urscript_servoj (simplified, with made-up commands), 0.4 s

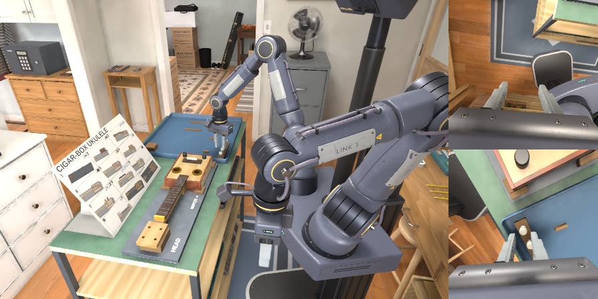R joints 16 16 -26 111 -13 43 -83, 302 -449 925, 0 0 -100, 77 -64 0, 28. L joints 35 -8 26 107 -16 78 -23, 301 319 1114, 1 -1 -100, -30 -96 1, 58. Torso joints 523. Base. Camera 436 727 1606, -11 -85 -51, -99 14 -2
right: servoj([0.2810, 0.2721, -0.4605, 1.9388, -0.2256, 0.7566, -1.4434])
right: rq_move(190)
left: servoj([0.6085, -0.1454, 0.4471, 1.8749, -0.2777, 1.3538, -0.4092])
left: rq_move(120)
set_torso([0.523])
set_base([0.000, 0.000, 0.0000])

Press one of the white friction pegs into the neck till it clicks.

right: servoj([0.3066, 0.3196, -0.4565, 1.9492, -0.2058, 0.6943, -1.4641])
left: servoj([0.6084, -0.1446, 0.4475, 1.8748, -0.2785, 1.3536, -0.4082])
set_base([0.000, 0.000, 0.0001])
